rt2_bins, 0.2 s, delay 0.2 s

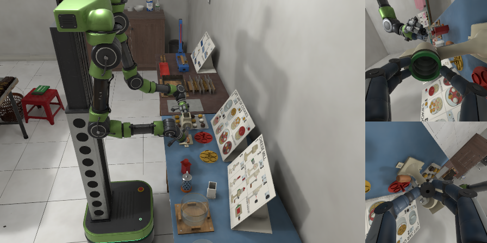R 414 -52 930, 9 82 -57, -72 45 53, 17, tips 0 -17 143, 12 18 146, -12 16 145. L 471 129 929, 2 -100 0, 33 0 -95, 50, tips 0 33 145, 12 -34 146, -12 -33 146. Base. Camera 256 -1361 1961, 11 81 -58, 99 -11 3

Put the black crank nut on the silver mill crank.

0 137 130 131 156 126 137 252 128 128 128 128 128 128 128 128 128 128 128 128 127 166 128 185 128 128 128 128 128 128 128 128 128 128 128 128
